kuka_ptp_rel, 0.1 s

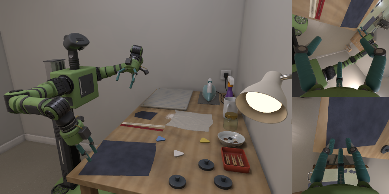R joints 111 80 -107 71 -68 84 -154, 468 -512 64, 22 30 -93, 55 75 37, 34. L joints 100 22 -69 89 116 -77 -51, 448 -76 245, -6 -65 -76, 84 -44 32, 102. Torso joints 639. Camera 893 -1067 495, -30 91 -29, 95 31 -3

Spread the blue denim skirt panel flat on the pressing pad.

L: PTP_REL {A1 2.20, A2 -2.00, A3 -2.98, A4 0.03, A5 -0.34, A6 0.59, A7 -2.46}
